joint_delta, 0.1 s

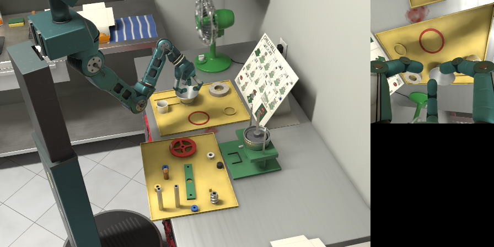R joints -12 26 116 -43 -110 -130, 522 16 193, 21 1 -98, -46 88 -9, 31, tips 0 -26 136, 20 11 136, -20 11 136. Torso joints 734. Base. Camera -313 -1377 1356, 38 66 -64, 85 -53 -4

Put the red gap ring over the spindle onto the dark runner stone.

R503466431521549550498t500499499i497499499m502499499 B500500500
